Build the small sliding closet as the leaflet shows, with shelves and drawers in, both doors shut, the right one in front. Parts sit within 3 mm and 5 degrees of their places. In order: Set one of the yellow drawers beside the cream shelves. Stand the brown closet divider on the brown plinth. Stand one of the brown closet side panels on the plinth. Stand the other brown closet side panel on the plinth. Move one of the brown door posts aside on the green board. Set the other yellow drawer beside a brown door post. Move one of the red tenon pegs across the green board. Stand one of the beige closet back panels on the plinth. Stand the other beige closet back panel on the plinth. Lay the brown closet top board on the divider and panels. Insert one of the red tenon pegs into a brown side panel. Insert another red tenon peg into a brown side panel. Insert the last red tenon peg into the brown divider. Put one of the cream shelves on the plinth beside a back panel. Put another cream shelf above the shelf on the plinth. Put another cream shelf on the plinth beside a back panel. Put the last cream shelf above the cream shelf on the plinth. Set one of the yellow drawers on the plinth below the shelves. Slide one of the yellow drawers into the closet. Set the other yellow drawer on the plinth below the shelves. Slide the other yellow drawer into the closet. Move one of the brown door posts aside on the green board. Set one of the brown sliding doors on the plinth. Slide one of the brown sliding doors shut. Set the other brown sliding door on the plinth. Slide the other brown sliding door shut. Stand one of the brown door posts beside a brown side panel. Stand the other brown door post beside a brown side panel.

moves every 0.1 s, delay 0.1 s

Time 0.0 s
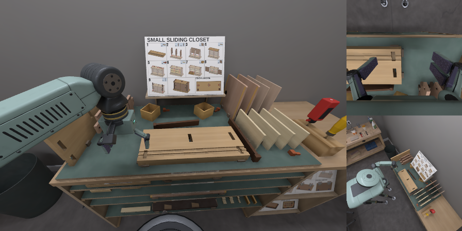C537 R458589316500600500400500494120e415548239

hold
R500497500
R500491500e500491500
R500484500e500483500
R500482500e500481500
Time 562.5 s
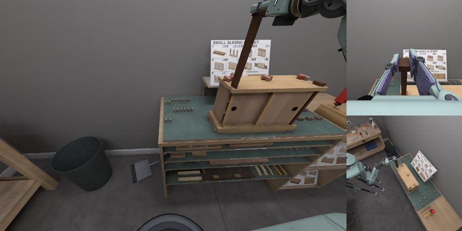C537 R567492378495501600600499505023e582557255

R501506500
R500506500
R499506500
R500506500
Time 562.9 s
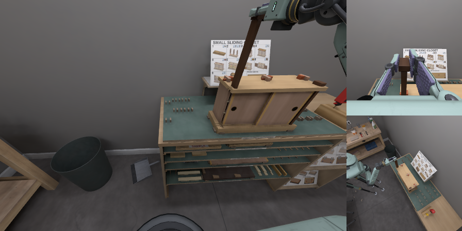C537 R567495378495501600600499505023e582558254

R500504500
R500502500
hold
hold
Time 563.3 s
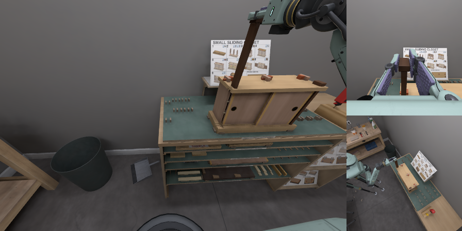C537 R567496378495501600600499505023e583559254

hold
R500503500
R500508500
R500516500
R501525500
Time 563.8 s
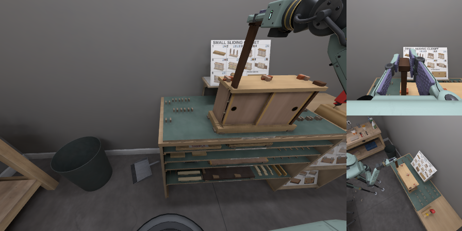C537 R568500378495501600600499505023e584561253

R500532500
R500536500
R500536500
R500537500
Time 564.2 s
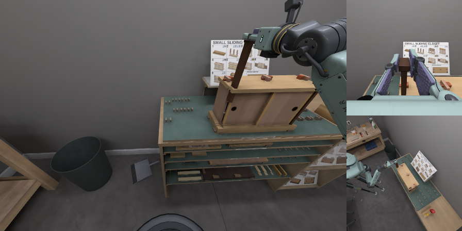C537 R568514378495501600600499505023e586571249

R500537500
R500538500
R500536500
R500537500
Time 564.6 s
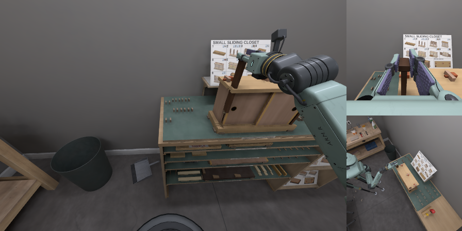C537 R568532378495501600600499505023e587582245

R500535500
R500534500
R500529500
R500523500
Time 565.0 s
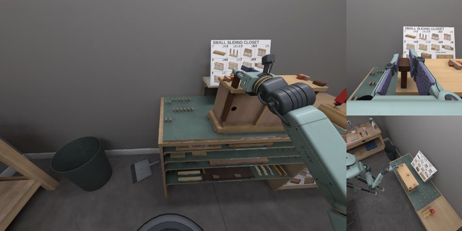C537 R568544378495501600600499505023e586593243

R500516500
R500510500
R500506500
hold
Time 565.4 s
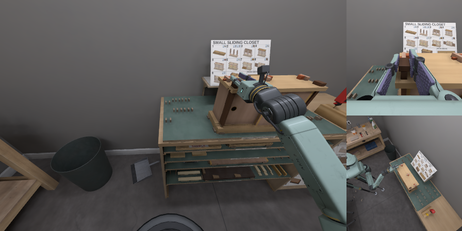C537 R568549378495501600600499505023e586597242

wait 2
R499501500
R499503500500500499500
R499505500
R500505500
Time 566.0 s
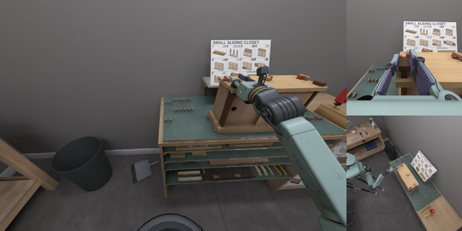C537 R567550378495501600600498505023e586598242

R500506500
R500506500
R500505500
R500504500
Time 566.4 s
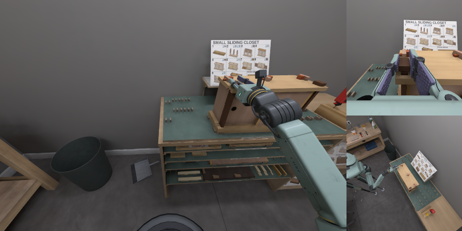C537 R567553378495501600600498505023e585600242

R500503500
hold
R500500500500500500500
hold
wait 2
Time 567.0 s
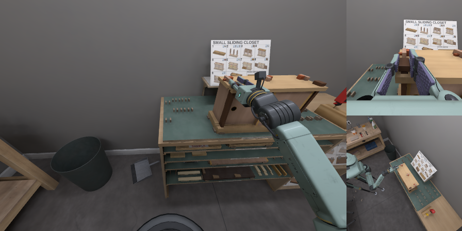C537 R567553378495501600600498505023e585601242

hold
hold
R500500500499500500517
hold
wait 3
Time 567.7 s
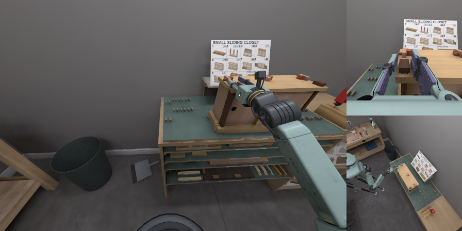C537 R567553378495501600600498505040e585600242

hold
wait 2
R500498490
R501495480501500500500
R502491470
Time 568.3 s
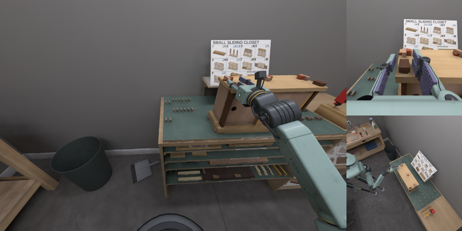C537 R567552375495501600600498505040e585601238

R502488465500500500540
R501486463
R501486463e494495468
R502486463e493497469
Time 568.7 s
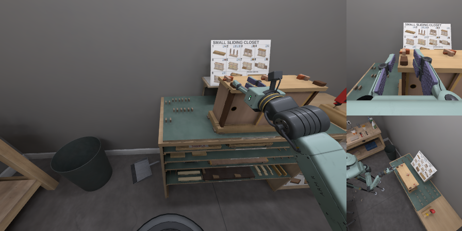C537 R568547361495501600600498505052e583600226

R502486463e492499472
R501487467e492499475
R501488471e494508485
R501491478e496512495
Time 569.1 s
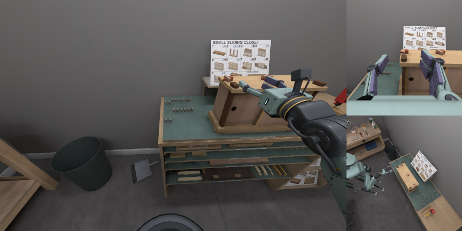C537 R569542346496501600600498504080e580601216

R501495487e499512502
R501498494e500507503
R500500499e500503501
hold
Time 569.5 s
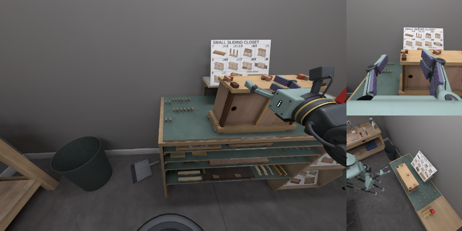C537 R569540340495501600600498505080e579603216

hold
hold
hold
hold
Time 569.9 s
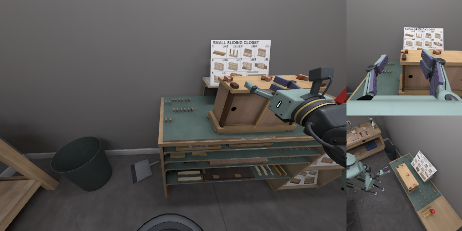C537 R569540341495501600600498505080e579604216

hold
hold
hold
hold
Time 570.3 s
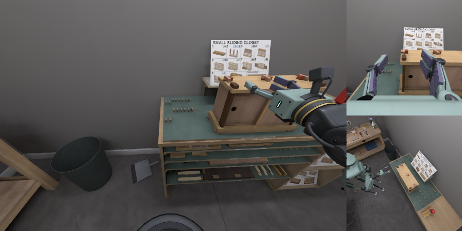C537 R569540341495501600600498505080e579604216

hold
hold
hold
hold
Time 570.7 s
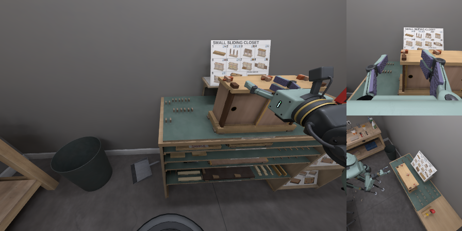C537 R569540341495501600600498505080e579604216

done
